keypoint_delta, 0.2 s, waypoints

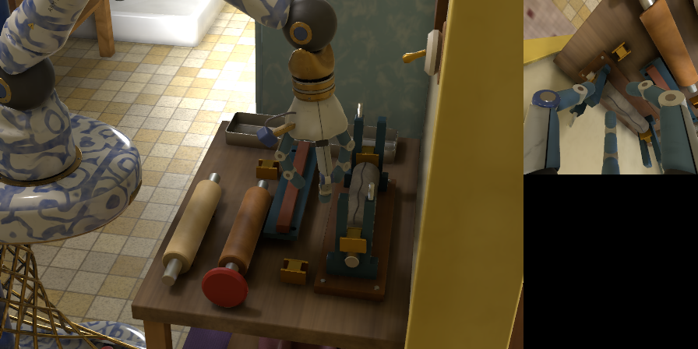R 85 661 990, 9 100 -3, -14 4 99, 48, tips 0 -33 146, 28 16 146, -28 16 146. Base. Camera 840, 0 55 84, 100 0 0

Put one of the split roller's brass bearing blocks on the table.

R518519489515498500494500504t500499500i501501500m499500500
